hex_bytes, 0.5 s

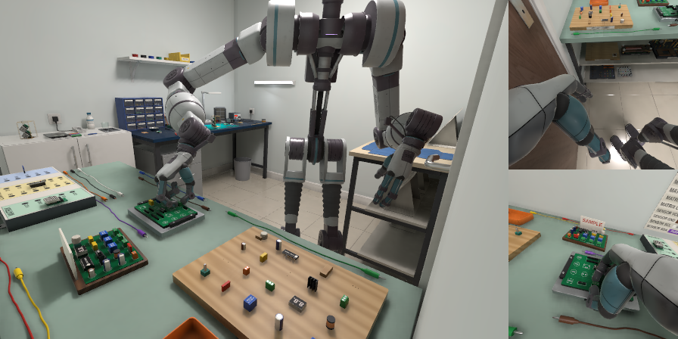R -223 352 714, 22 94 -26, -74 -1 -67, 2, tips 24 43 133, 27 74 136, 9 56 79. L 448 326 838, -22 88 42, 33 -34 88, 119, tips 21 14 152, 30 -130 154, 6 -130 154. Base. Camera 376, 1 31 95, 100 -2 0

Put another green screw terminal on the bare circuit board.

8567F9741800800800F637FF7FE8007F380B8018007FD890800800800800800800000800800800800800800800800800800800800
